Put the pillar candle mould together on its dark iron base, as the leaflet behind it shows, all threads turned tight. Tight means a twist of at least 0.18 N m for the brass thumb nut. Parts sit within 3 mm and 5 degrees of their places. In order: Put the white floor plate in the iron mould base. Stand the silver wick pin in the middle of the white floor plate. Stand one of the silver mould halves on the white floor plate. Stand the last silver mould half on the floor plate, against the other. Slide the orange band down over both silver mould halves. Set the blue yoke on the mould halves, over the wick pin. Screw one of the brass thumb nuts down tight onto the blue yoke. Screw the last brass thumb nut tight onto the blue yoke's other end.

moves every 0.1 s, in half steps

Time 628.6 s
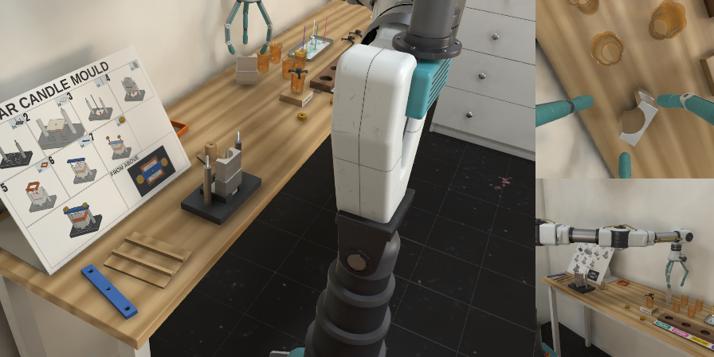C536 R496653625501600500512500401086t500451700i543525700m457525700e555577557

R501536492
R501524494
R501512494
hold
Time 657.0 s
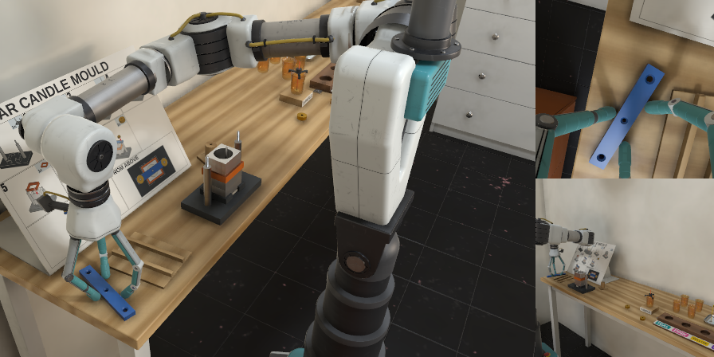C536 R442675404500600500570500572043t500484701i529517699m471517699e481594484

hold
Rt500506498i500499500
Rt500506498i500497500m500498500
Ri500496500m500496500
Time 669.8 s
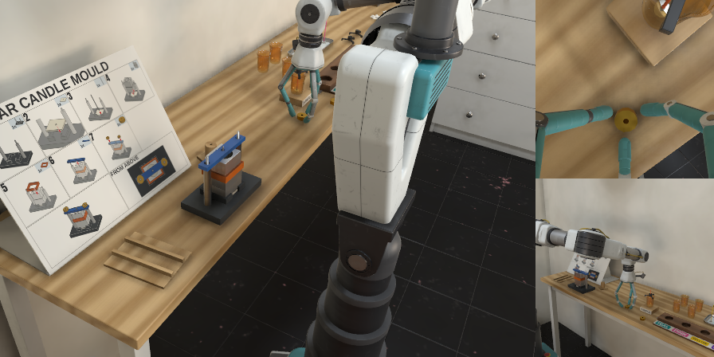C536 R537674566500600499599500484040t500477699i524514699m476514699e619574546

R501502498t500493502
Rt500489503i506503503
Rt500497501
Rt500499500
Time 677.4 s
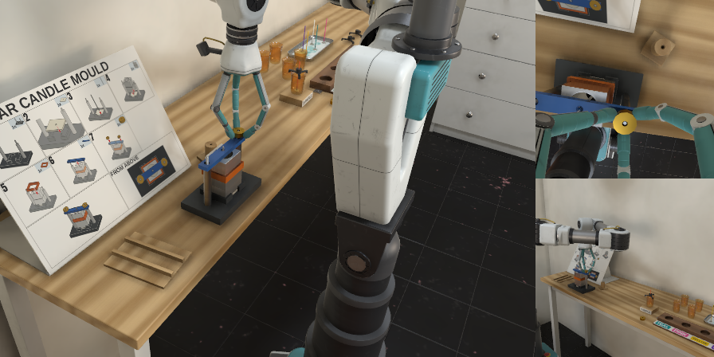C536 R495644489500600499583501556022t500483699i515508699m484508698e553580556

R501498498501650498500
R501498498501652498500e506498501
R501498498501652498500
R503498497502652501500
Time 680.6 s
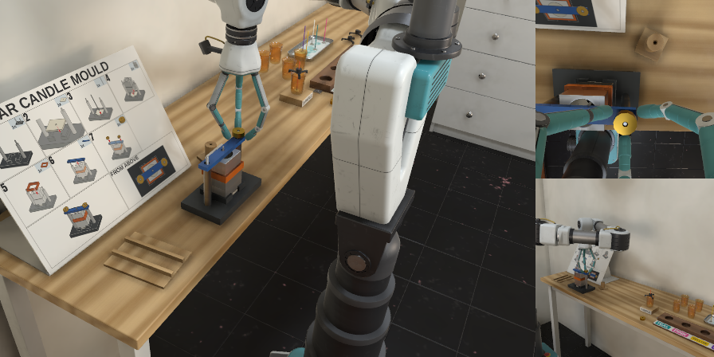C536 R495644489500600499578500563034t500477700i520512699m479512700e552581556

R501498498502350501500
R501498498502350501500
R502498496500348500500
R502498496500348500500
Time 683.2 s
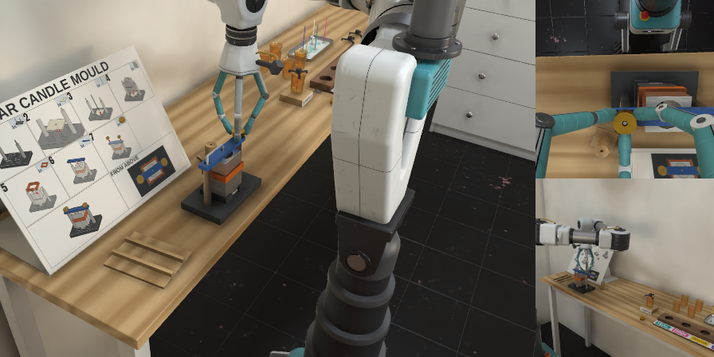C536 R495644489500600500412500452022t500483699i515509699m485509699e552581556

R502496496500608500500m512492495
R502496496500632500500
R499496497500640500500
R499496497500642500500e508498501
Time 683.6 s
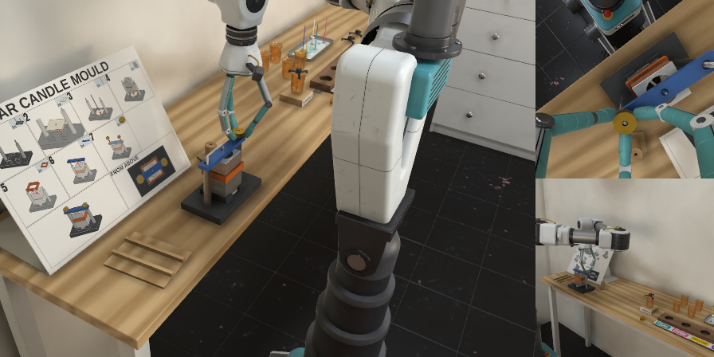C536 R495644489500600500402500518022t500483699i515509699m486509699e552580556

R499496497500642500500
R500496496500642500500
R500496496500642500500
R499496497500642500500m511491496e512498503
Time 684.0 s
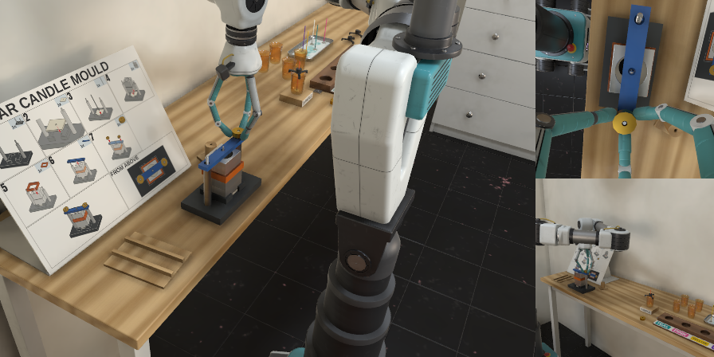C536 R495644489501600500447501585022t500483699i515509699m485509699e552580556

R499496497500642500500
R499496497502642501500
R499496497502642501500
R499496497502640501500
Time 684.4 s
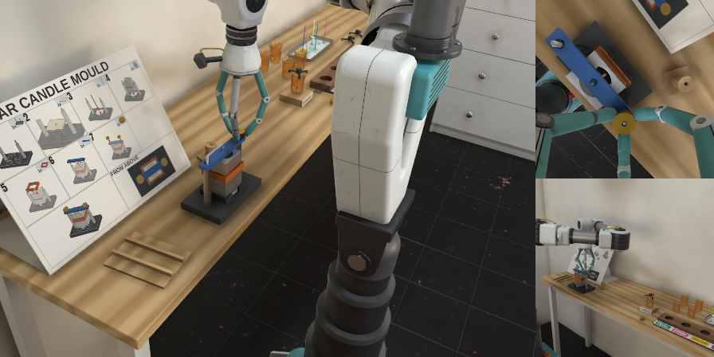C536 R495644489500600500526500596022t500483699i515509699m484508699e552580556

R499496497500640500500t500511496i489492496m513492495e512498503
R499496497500642500500
R499496497500642500500
R501496498500642500500
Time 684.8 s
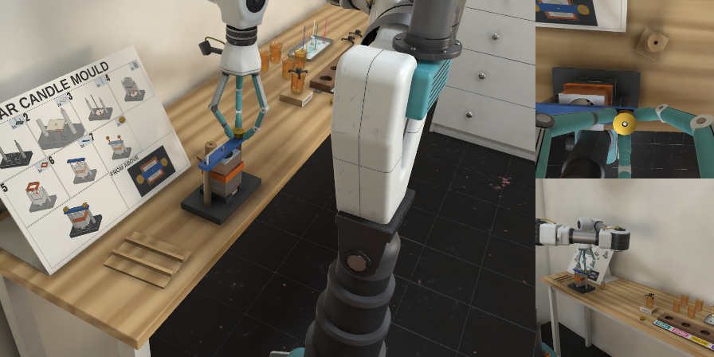C536 R495644489500600499589500546022t500484699i515510699m485509699e552580556

R501496498500642500500e509498500
R501496498500642500500t500510497i489491495m513490494
R501496498503642499500
R501496498501642498500
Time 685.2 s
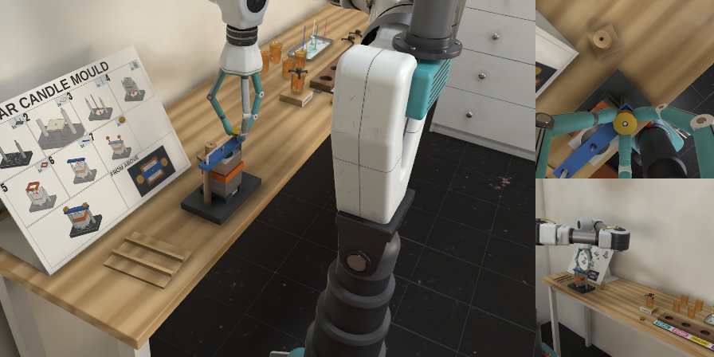C536 R495644489500600499594500466022t500483699i515509699m485509699e552580556

R501496498500642500500e505498498
R501496498500642500500
R501496498502642501500i488491495m511490495
R501496498500642500500
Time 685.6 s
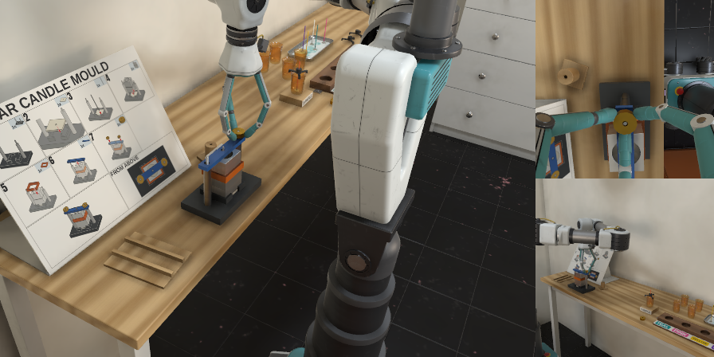C536 R495644489500600500538500408022t500483699i516509699m485509699e552581556

R501496498500642500500e506498501
R501496498500642500500
R501496498501616498500
R502496496500572500500
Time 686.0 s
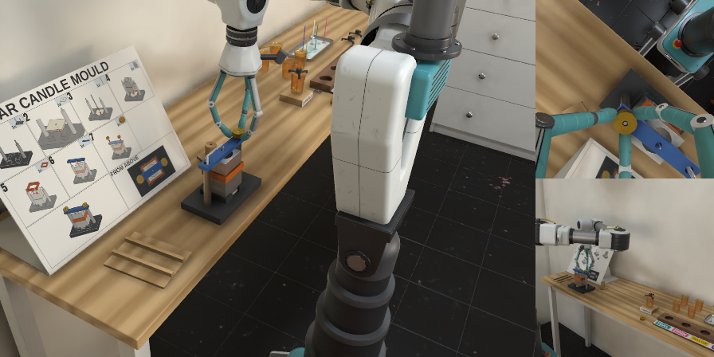C536 R495644489500600500460500408022t500483699i516509699m485509699e552581556

hold
hold
hold
hold
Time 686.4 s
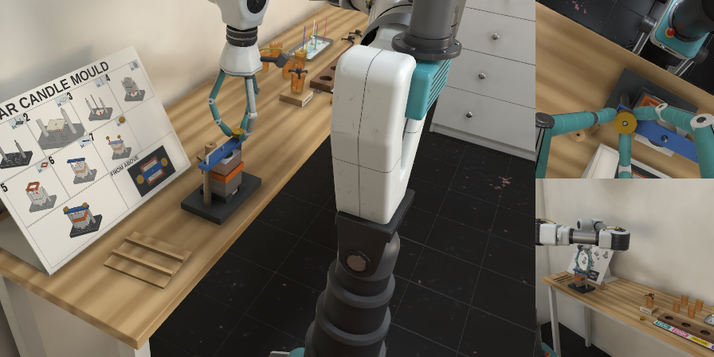C536 R495644489500600500448500414022t500483699i516509699m485509699e552581556

Rt500510497i487492495m511489495
hold
R502494496
hold
hold
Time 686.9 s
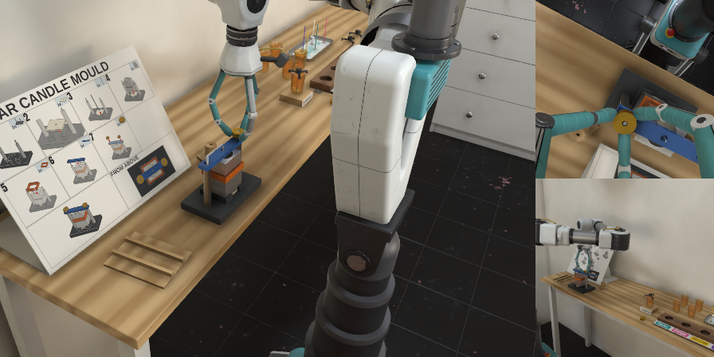C536 R495644489500600500448500414022t500483699i515509699m485508699e552581556

R502494496501490498500t500505499i494496498m506495498
R502494496500472500500t500501500i500500501m501500500
R501494498500432500500t500499500i501500500m499501500
R501496498500392500500t500499500i502500500e510496502
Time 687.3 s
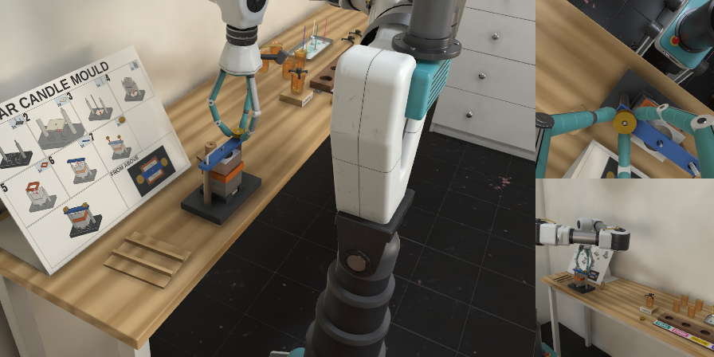C536 R495644489500600500462500408025t500482699i516511700m484509700e552581556

R501498498500364500500t500498499i502500499m499501499
R499498497500354500500t500498500i502501500m498501500
R502498496500352500500t500497500i502502500m497502500
R502498496502350501500m498501500e508498501
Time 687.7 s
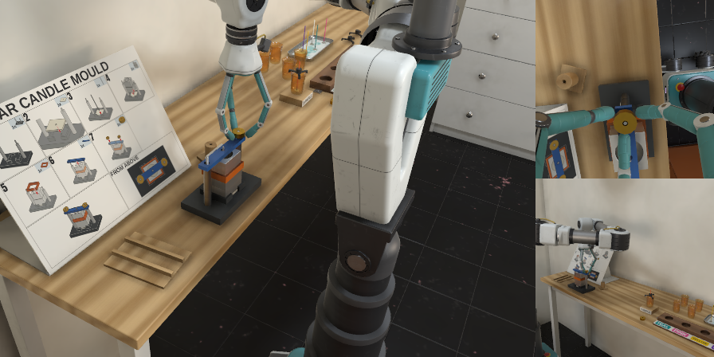C536 R495644489500600500541500409030t500479699i518511699m481510699e552581556

R502498496502350501500t500498500i502501500m498501500
R500498496500350500500m499501500
R500498496500350500500t500499500
R501498498500350500500e510498502
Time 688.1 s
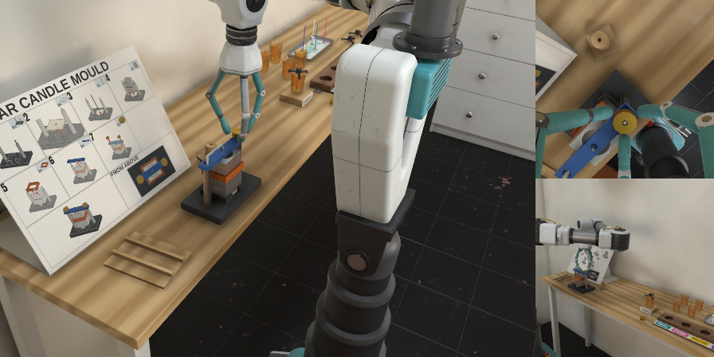C536 R495644489500600500599500484034t500477699i520512699m480511699e552581556

R501498498499350502500
R501498498500350500500
R500498496500350500500
R499498497500350500500e506498501
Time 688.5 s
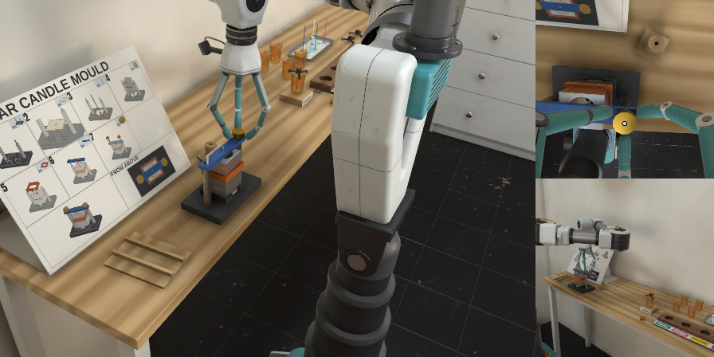C536 R495644489500600500576500566034t500477699i520512699m480511699e552580556

R499498497500350500500
R501498498500350500500
R502498496500350500500
R502498496500350500500
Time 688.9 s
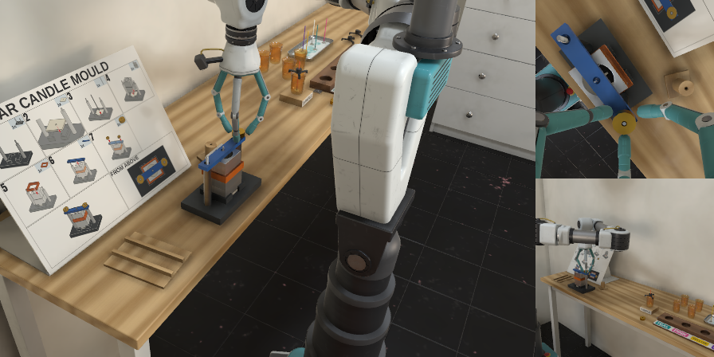C536 R495644489500600500498500600034t500477699i520512699m480511699e552580556

R502498496500352500500e508498501
R501498498500352500500
R499498497500350500500
R499498497500350500500
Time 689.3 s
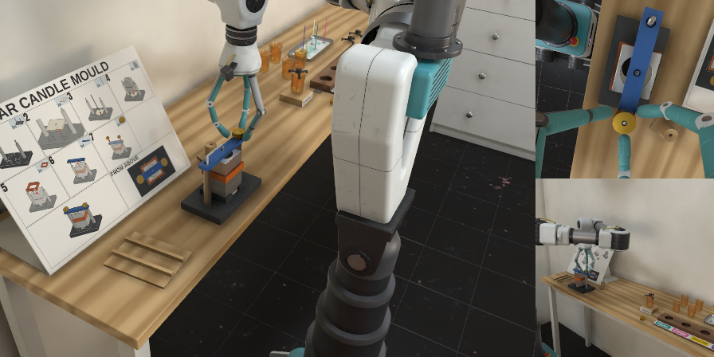C536 R495644489500600500430500571034t500477699i520512699m480511699e552580556

R500500496500350500500e509498504
R502498496500350500500
R502498496500350500500
R502498496500358500500
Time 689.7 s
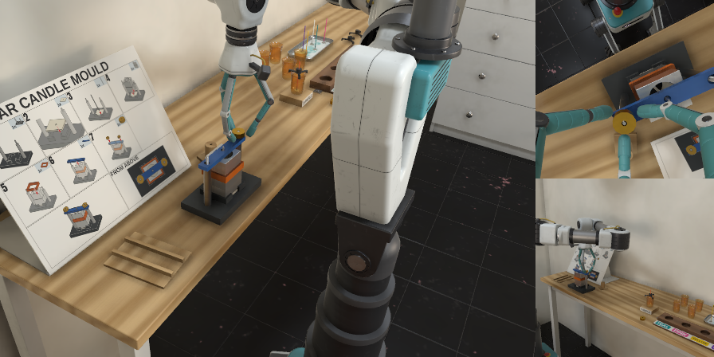C536 R495644489500600500402500480034t500477699i520512699m480511699e552580556

R499498497500400500500
R499498497500446500500
hold
R502498496
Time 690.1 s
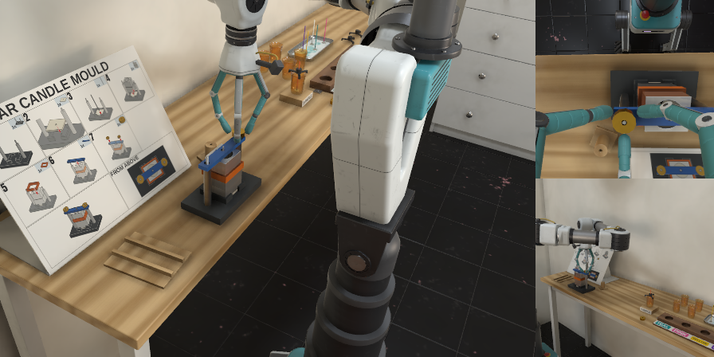C536 R495644489500600500414500449034t500477699i520512699m480511699e552581556

hold
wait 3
R499500497
hold
hold
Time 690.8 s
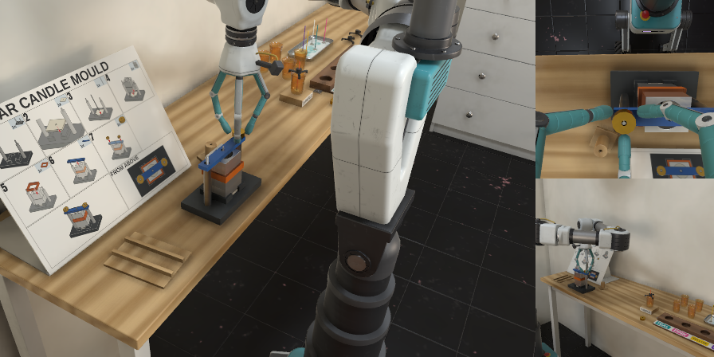C536 R495644489500600500414500449034t500477699i520512699m480511699e552581556

hold
Rt500502500i498498500m502499500
Rt500508500i493496500m507496500
Rt500501500i499499500m501500500
Rt500504499i494497498m506497498
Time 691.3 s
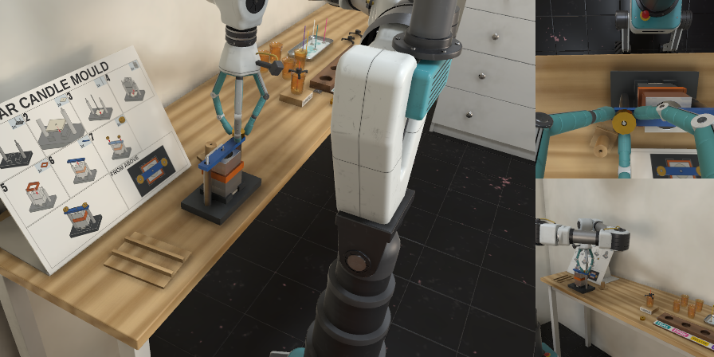C536 R495644489500600500414500449027t500479699i517510700m483510699e552581556

Rt500508497i490494496m509495496
Rt500507498i492495497m507496498
R501498498500508500500t500507498i492495497m507496498
R501498498500546500500e512494503
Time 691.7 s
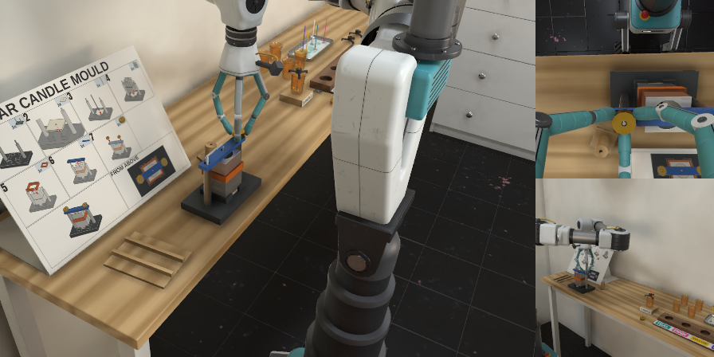C536 R495644489500600500414500450023t500481699i516509699m485508698e552581556

R501498498500590500500
R501498498500624500500i491496497
R502498496500636500500
R502498496500640500500
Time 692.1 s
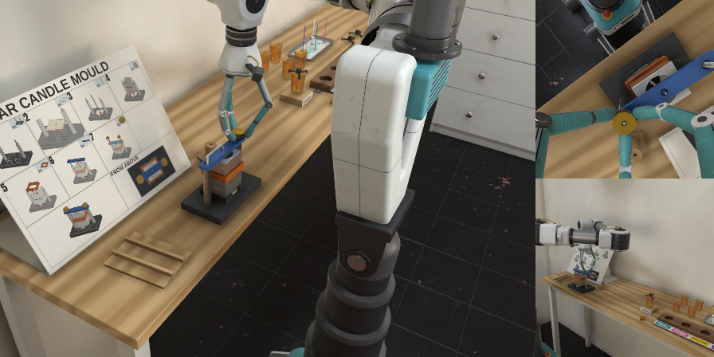C536 R495644489500600500400500507023t500481699i516508699m486509698e552580556

R500498496501642498500e507498503
R500498496501642498500
R499498497500642500500i491497498m506494498
R500498496500642500500
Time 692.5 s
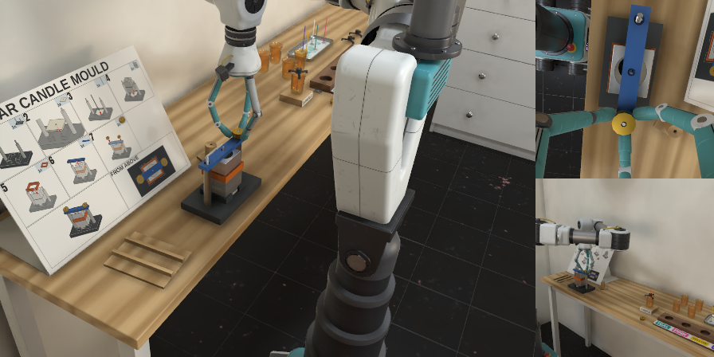C536 R495644489500600500446500584023t500481699i515509699m485509698e551580556

R502498496500642500500
R502498496500642500500e509498500
R502498496500642500500
R502498496502642501500
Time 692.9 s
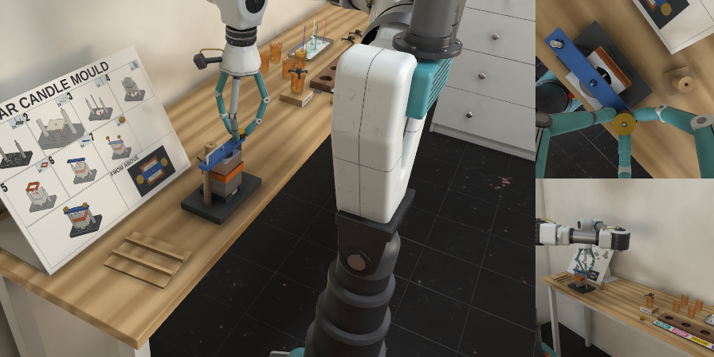C536 R495644489500600499526501597023t500482699i515509699m485509699e552580556

R500498496500642500500
R499498497500642500500i491495497m508493497
R499498497500642500500e510498502
R499498497500642500500i490495497m509493497
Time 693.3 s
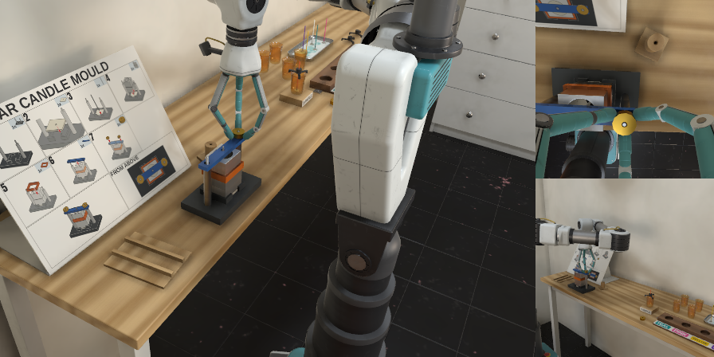C536 R495644489500600499589500546022t500482698i515509699m485509699e552581556

R499498497500642500500t500507498i489494496m511492496
R499498497500642500500t500508498i487494496m512491496
R499498497500642500500m512491495
R499496497501640498500e507498503
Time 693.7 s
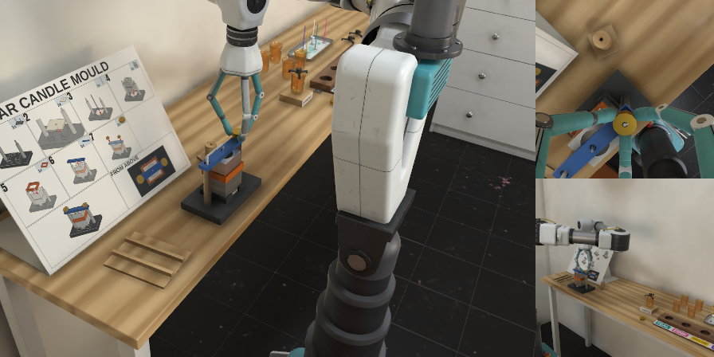C536 R495644489500600499594500466022t500483698i515509699m485509699e552581556

R499496497501640498500
R499498497503642499500i487494495
R499498497502642501500
R499498497502642501500e508498501
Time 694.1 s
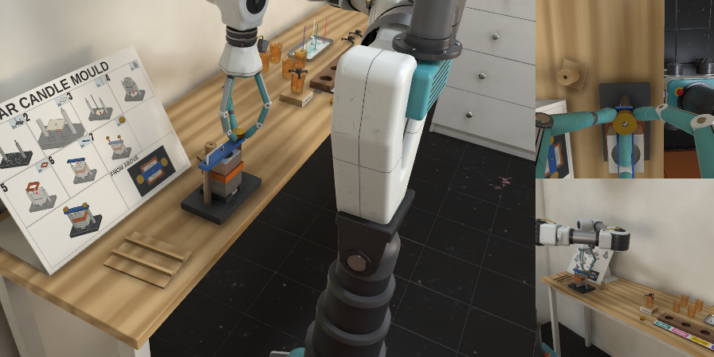C536 R495644489500600500539500408022t500483699i515509699m486509698e552581556

R499496497500642500500
R499496497500642500500
R499498497500634500500
R499496497500596500500
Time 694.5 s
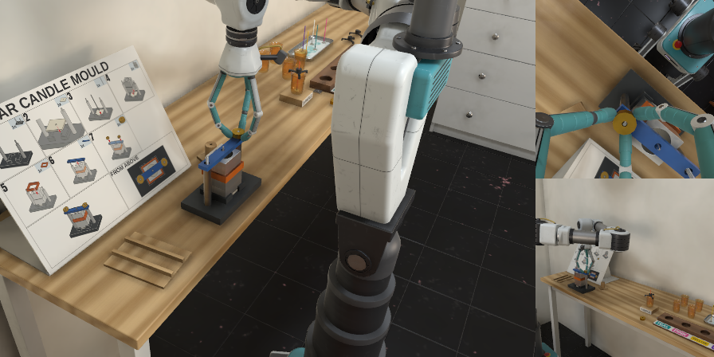C536 R495644489500600500461500408022t500482699i515509699m486509698e552581556

R499496497500552500500
hold
hold
hold
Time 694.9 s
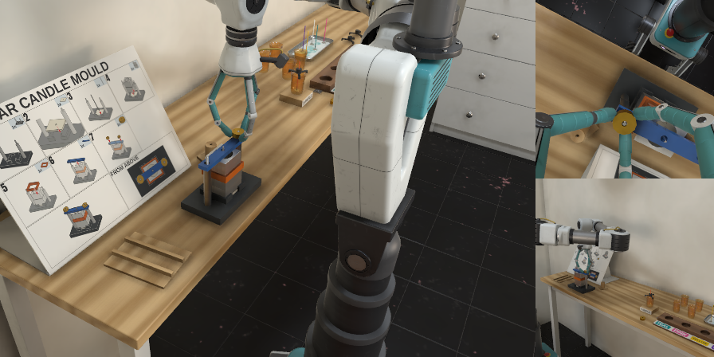C536 R495644489500600500448500415022t500482699i515509699m486509698e552582556

R501496498500488500500t500506498i489497497m508493497
R501496498502470501500t500502499i496499499m503498499
R501498498502430501500t500499500i501500500m500501500e508494501
R499498497502392501500t500499500i502500500m499501500
